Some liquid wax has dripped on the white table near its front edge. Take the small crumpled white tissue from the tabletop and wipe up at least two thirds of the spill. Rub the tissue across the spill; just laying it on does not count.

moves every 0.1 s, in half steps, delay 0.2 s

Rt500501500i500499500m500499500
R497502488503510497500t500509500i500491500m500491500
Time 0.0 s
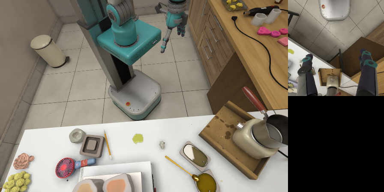C561 R523594365500600500567500574106t500437622i510562623m490562623e477516406

R495504472507526491500t500512500i500488500m500488500
R489508453512544482500t500511499i500489499m500489499
R483512435516560476500t500508499i500490499m500490499
R481514425519568472500t500507500i500489500m500489500
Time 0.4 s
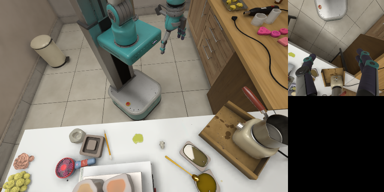C561 R522595359507600504579492561089t500448623i510551624m490551624e477516404

R480518422520572470500t500506500i500488500m500488500
R477522421520572470500t500506500i500488500m500488500
R475524421520570470500t500507500i500488500m500488500
R476526419520570470500t500507500i500495500m500495500
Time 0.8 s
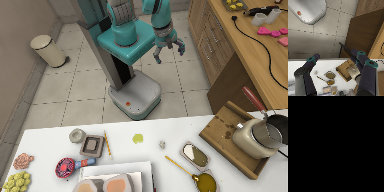C561 R518599343532594509594467513068t500455622i510538623m490538623e476519393

R474530420520570470500t500508500i500495500m500495500
R474534418520570470500t500509500i500497500m500497500
R473536416520570470500t500505500i500499500m500499500
R475540415520570470500t500505499i500493499m500493499
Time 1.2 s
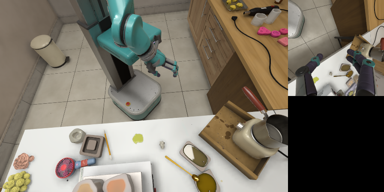C561 R513605326555584501577450461052t500464622i510531623m490531623e472524381

R475546415522570469500t500503500i500499500m500499500
R476550412522570469500t500507499i500495499m500495499
R478554412522570471500t500502500i500502500m500502500
R480560413522568471500
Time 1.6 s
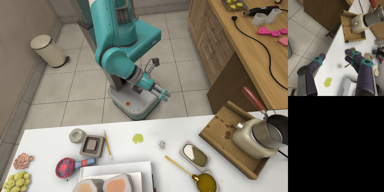C561 R508614307568571482535447423044t500470622i510528623m490528623e467532369

R483564414521566472500
R490570415519564472500
R497574421519560472500
R504572433518554475500
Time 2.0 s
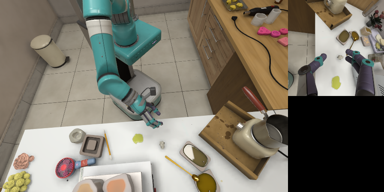C561 R504627288567562460484459410044t500470622i510529623m490529623e465545357

R512566447516544480500
R516550467512530486500
R516534480507518491500
R511520491503510497500
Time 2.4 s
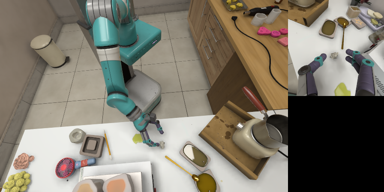C561 R505641276561558446450475417044t500470622i510529623m490529623e468558350

R507508497
hold
R503498501500500500500
hold
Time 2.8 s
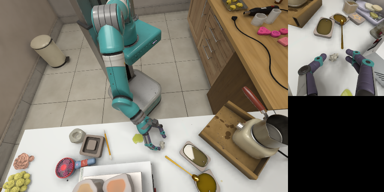C561 R506643275560558444446477419044t500470622i510529623m490529623e469560349

hold
R506510498500508500500t500501500i500499500m500499500
R512524493499522498500t500508499i500494500m500494500
R515532494500526500500t500504500i500496500m500496500
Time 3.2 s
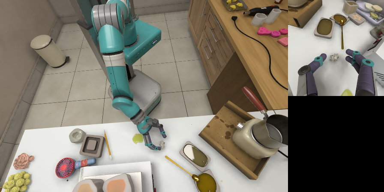C561 R507644275559558443444477420044t500470622i510529623m490529623e470560349

R510532498501520502500t500507499i500495499m500495499
R504526500500512500500t500515496i500488497m500488497
R500518500t500498501i500500501m500500501
R500510500
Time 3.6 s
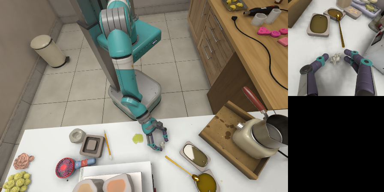C561 R509650274550558435433478429028t500479621i510523622m490523622e475563348

Rt500490503m500505502
Rt500489502
Rt500488503i500501500m500501500
Rt500491503i500498500m500498500
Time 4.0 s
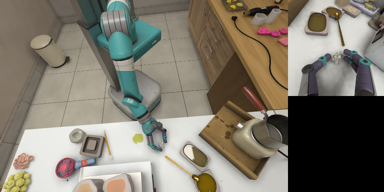C561 R508651274550557434433478430029t500481621i510525624m490525624e475564348

R503506501t500497501i500498499m500498499
R504504498t500502500i500496499m500496499
Rt500502500i500496499m500496499
hold
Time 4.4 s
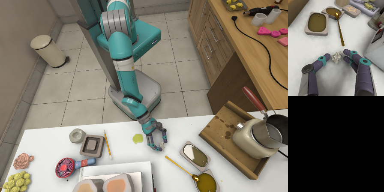C561 R508650274550557435433478429028t500480621i510523623m490523623e475564348

Rt500501500
R500502500t500501500i500498500m500498500
hold
Rt500501500m500498500
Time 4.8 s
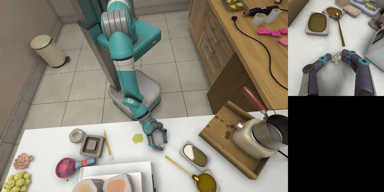C561 R509651274550557435433478429024t500482621i510520622m490521623e475564348

Rt500502500i500499500m500498500
hold
Ri500499500m500498500
R500496500t500502500i500499500m500497499
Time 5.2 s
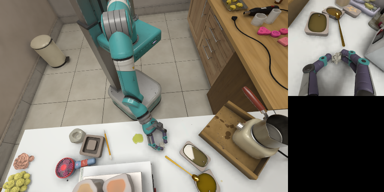C561 R509651274550557435433478429022t500483621i510519622m490520623e475564348

R500486500
R489474500
R473466503
R452470505
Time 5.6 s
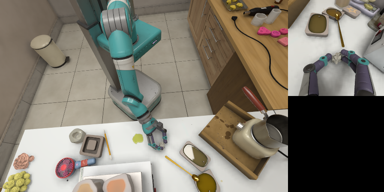C561 R508648274550557435433477429021t500483621i510518622m490520623e474562348

R434480509
R426496510
R423506509
R433516507
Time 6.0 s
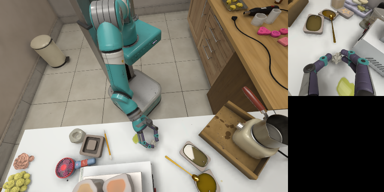C561 R495644275550557435433477429021t500483621i510518622m490520623e466557350

R452520505m500498500
R473516503
hold
Ri500499500m500497500
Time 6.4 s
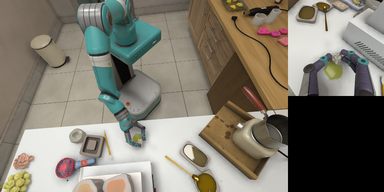C561 R485647276550557435433478429021t500483621i510518622m490520623e459559349

hold
hold
R496506502t500502500m500497499
R492516501
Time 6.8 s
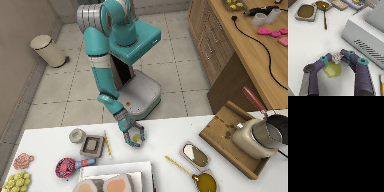C561 R484647276550557435433478429020t500483621i510517622m490520623e459559349

R492518501
R496514500t500503499i500499500m500497499
R503508507
R514504518
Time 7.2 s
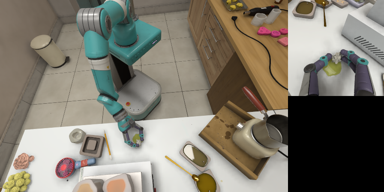C561 R483650277550557435433478429020t500483622i510517622m490520623e458562348

R524500525m500496499
R524500527
R514500529
R495500530
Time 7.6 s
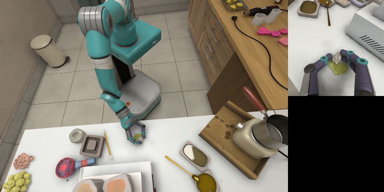C561 R487651281550557435433477429019t500484621i510516622m490520623e461560349

R479500513
R467500484
R465502463
R463502459
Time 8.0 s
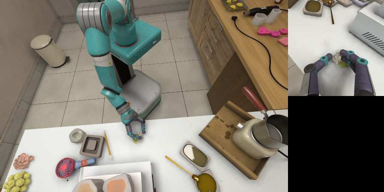C561 R484650283550557435433477429019t500484621i510516622m490520623e458559349

R466500477
R470500502
R488500523
R511500532
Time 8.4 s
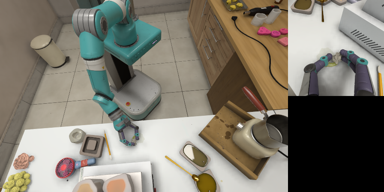C561 R477651279550557435433478429019t500484621i510516622m490520623e454561349

R530500535
R535500535
R534488523
R533470501
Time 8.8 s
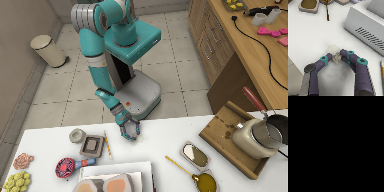C561 R481651286549557435433477429019t500484621i510516622m490520623e456558350

R548464480500500500500
R571472463
R587488454
R592500450
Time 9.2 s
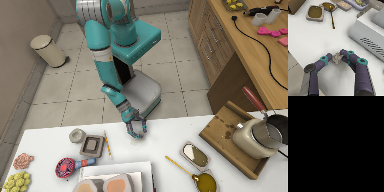C561 R491645283549557435433477429019t500484621i510516622m490520623e464554351

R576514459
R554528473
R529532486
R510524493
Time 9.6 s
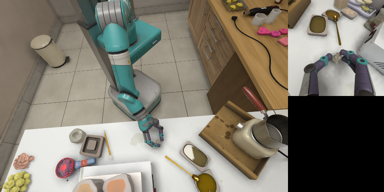C561 R507647274550557435433477429019t500484621i510516622m490520623e474561349

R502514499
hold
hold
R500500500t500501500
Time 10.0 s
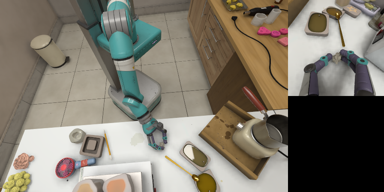C561 R509651274550557435433477429017t500485621i510516622m490518623e475564348

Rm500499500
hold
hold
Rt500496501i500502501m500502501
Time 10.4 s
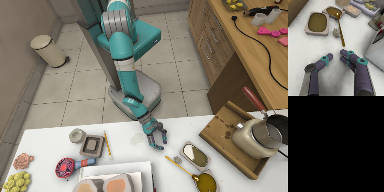C561 R509651274549557435433477429015t500486621i510516622m490516622e475564348

Rt500491501i500506501m500506501
Rt500490501i500507501m500507501
Rt500490501i500506500m500506500
Rt500492501
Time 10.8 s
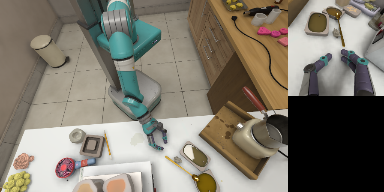C561 R509650274550557435433477429024t500481621i510520623m490520623e475564348

Rt500492501
Rt500493501
R501500502t500491501i500502500m500502500
R501492502
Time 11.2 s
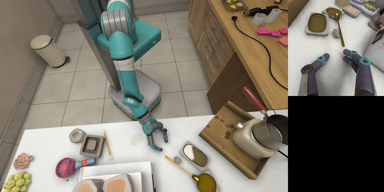C561 R509650274550557434433478430032t500477622i510524623m490524623e475564348

R498480505t500490500i500504500m500503500
R493460509t500496500i500503500m500503500
R484446520t500496500i500508500m500508500
R478436529t500497500i500508500m500508500
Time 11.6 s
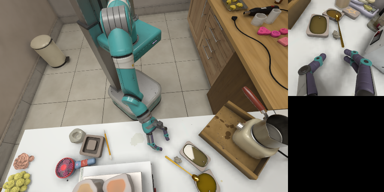C561 R508646275549557435433477429044t500467622i510526623m490526623e475560349

R472434536t500496500i500508500m500508500
R468434542t500489500i500514500m500514500
R468442542t500487500i500514500m500514500
R474456535
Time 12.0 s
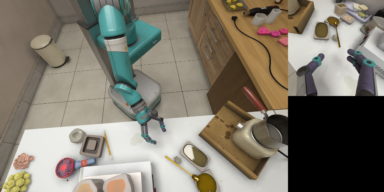C561 R502632282549557434433477430059t500462622i510536623m490536623e471546357

R482472525m500506500
hold
hold
hold
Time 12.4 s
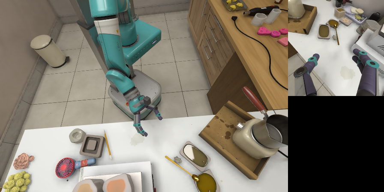C561 R498626288549557435433477429080t500452622i510547623m490547623e468539362

R500500500
hold
hold
hold
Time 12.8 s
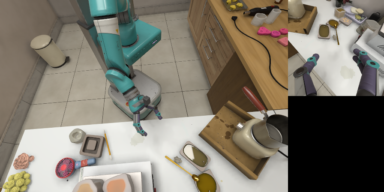C561 R498626288549557435433477429080t500452622i510547623m490547623e468539362

hold
hold
hold
hold
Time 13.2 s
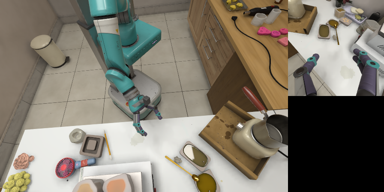C561 R498626288549557435433477429080t500452622i510547623m490547623e468539362

hold
hold
hold
hold
